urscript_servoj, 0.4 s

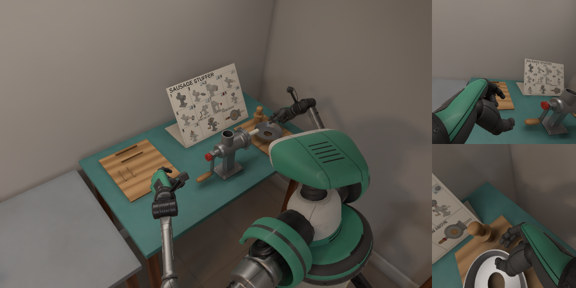R joints 26 45 29 91 53 -84 63, 560 -525 58, 44 62 -65, 47 -77 -42, 30, tips 15 24 124, 24 69 125, 6 69 125, -10 40 66, -22 39 60. L joints 68 91 -42 129 -80 29 -129, 514 179 223, 15 -77 -62, -98 -3 -20, 31, tips 15 -15 124, 15 -78 125, 6 -44 74, -10 -40 66, -21 -39 59. Torso joints 135. Base. Camera -71 677 1070, 47 -57 -67, -75 -67 4
servoj([0.4616, 0.7876, 0.5106, 1.5934, 0.9287, -1.4748, 1.1080]) # right
rq_move(175) # right
set_thumb([0.015, 0.024, 0.124]) # right
set_index([0.024, 0.069, 0.125]) # right
set_middle([0.006, 0.069, 0.125]) # right
set_ring([-0.010, 0.040, 0.066]) # right
set_little([-0.022, 0.039, 0.060]) # right
servoj([1.1815, 1.5953, -0.7302, 2.2497, -1.3888, 0.5094, -2.2517]) # left
rq_move(173) # left
set_thumb([0.015, -0.015, 0.124]) # left
set_index([0.015, -0.078, 0.125]) # left
set_middle([0.006, -0.044, 0.074]) # left
set_ring([-0.010, -0.040, 0.066]) # left
set_little([-0.021, -0.039, 0.059]) # left
set_torso([0.135])
set_base([0.000, 0.000, 0.0000])

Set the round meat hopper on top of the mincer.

servoj([0.4493, 0.7625, 0.5002, 1.6011, 0.9121, -1.4525, 1.1191]) # right
set_thumb([0.015, 0.025, 0.124]) # right
set_index([0.023, 0.069, 0.126]) # right
set_ring([-0.010, 0.039, 0.066]) # right
set_little([-0.021, 0.039, 0.060]) # right
set_index([0.015, -0.079, 0.125]) # left
set_ring([-0.010, -0.041, 0.065]) # left
